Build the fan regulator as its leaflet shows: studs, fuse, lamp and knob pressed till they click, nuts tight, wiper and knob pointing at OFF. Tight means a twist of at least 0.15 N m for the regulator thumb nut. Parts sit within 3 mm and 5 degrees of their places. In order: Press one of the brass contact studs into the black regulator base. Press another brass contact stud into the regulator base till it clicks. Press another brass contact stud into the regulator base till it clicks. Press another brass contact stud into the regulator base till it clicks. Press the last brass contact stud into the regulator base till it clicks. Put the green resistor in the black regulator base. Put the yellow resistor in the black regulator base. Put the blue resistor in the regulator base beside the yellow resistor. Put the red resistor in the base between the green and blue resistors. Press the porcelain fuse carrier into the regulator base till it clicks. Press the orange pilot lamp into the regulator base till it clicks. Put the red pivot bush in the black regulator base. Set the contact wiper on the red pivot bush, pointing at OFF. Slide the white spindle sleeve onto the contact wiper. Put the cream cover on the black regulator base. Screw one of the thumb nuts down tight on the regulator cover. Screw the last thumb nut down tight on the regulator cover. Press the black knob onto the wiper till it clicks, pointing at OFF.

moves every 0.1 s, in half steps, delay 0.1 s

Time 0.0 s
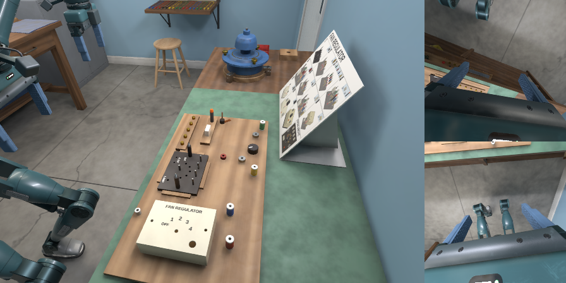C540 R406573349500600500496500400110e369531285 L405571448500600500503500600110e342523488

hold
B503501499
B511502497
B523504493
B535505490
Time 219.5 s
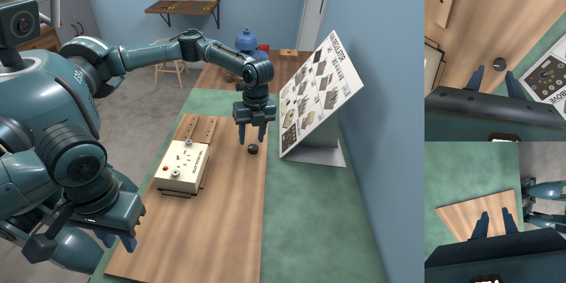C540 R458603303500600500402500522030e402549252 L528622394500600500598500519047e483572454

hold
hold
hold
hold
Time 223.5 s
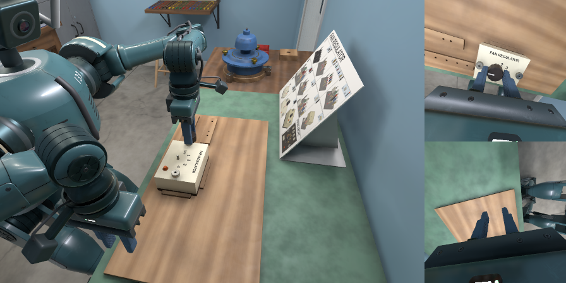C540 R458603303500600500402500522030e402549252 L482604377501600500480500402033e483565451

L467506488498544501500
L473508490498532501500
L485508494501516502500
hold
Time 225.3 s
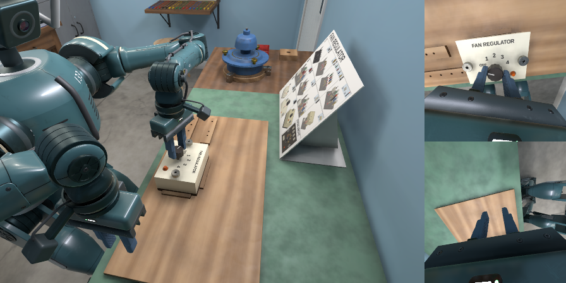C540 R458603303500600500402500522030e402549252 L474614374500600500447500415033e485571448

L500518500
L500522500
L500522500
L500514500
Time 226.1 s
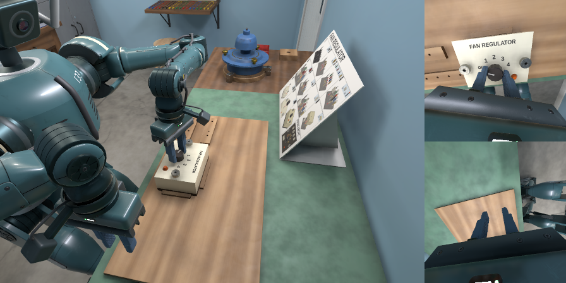C540 R457603303500600500402500522030e402549252 L474617374501600500447500415033e485573448

L501504502
L501498502
L500494500
hold
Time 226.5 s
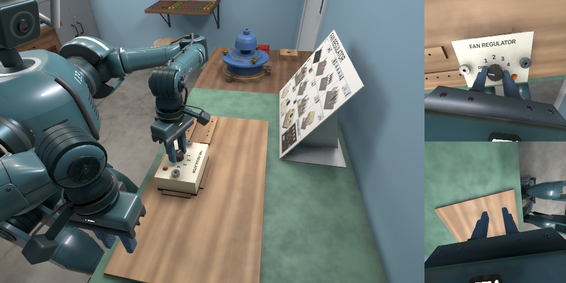C540 R457603303500600500402500522030e402549252 L474617374501600500447500415033e485573448

hold
hold
hold
L500500500500500500510
L500500500500500500508
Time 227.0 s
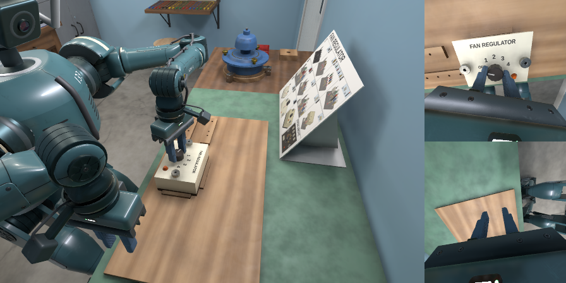C540 R458603303500600500402500522030e402549252 L474617374500600500447500415033e485573448

hold
hold
L502496499
L500482500
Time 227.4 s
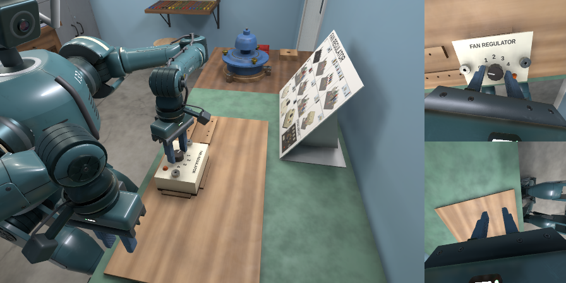C540 R458603303500600500402500522030e402549252 L474617374500600500447500415042e485573448

L501464502500502500504e497474499
L501440508
L504426520500498500500
L509434554500494500500e482456548
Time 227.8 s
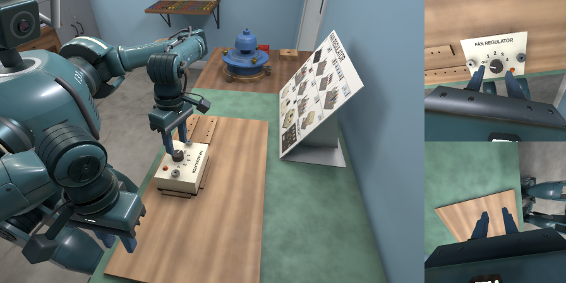C540 R458603303500600500402500522030e402549252 L475607375500600500447500415045e484568448

L515452585500490500500e469458586
L519468603500486500500e462478601
L520478605502486499500e460500595
L519484608502488499500e453510595
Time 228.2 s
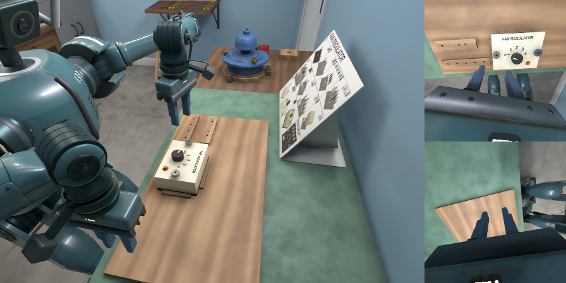C540 R458603303500600500402500522030e402549252 L477598390500600500453500412045e479561464

L519490609500488500500e445514594
L519496609500486500500
L520504607503486501500
L517516597503488501500
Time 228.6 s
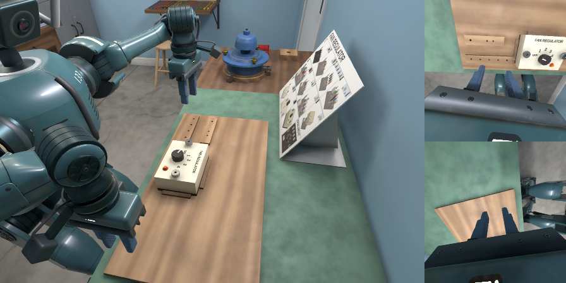C540 R458603303500600500402500522030e402549252 L481595414500600499462499408045e467564484

L515526584502490499500
L511532558502492499500
L506532532
L504520511
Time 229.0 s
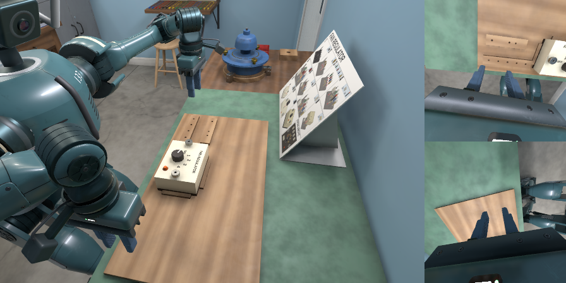C540 R458603303500600500402500522030e402549252 L484600431500600500469500405045e455570497

hold
hold
hold
L500500500
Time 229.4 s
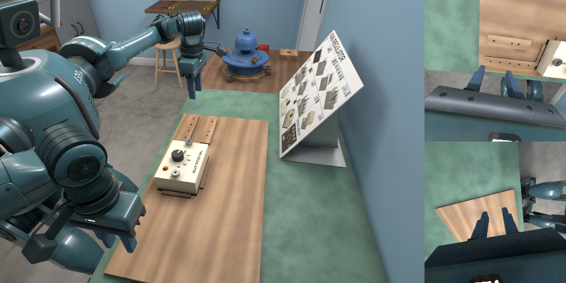C540 R458603303500600500402500522030e402549252 L485603433500600500469500405045e454571498

hold
hold
hold
hold
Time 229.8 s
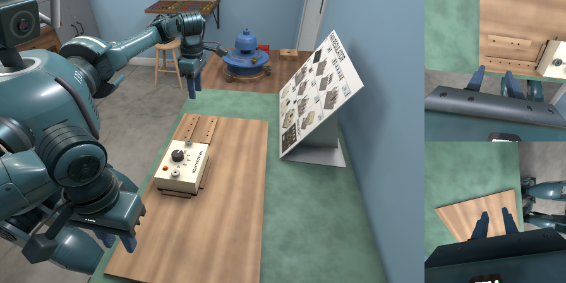C540 R458603303500600500402500522030e402549252 L485603433500600500469500405045e454571498

done
